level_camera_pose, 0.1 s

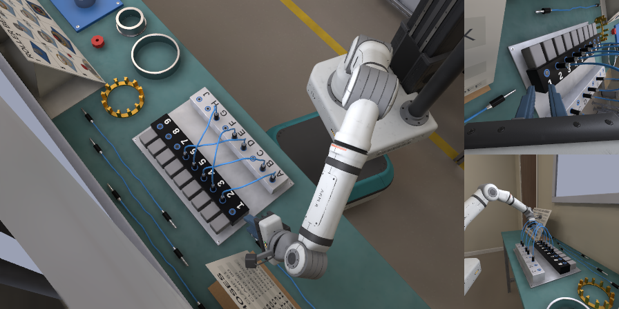R 69 1101 274, -46 72 52, -25 -67 70, 21. Base. Camera 1195, 2 92 39, 100 -2 0
R517775319454572552475433570021 B500500500

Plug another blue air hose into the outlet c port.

R520775316453573550442432545021
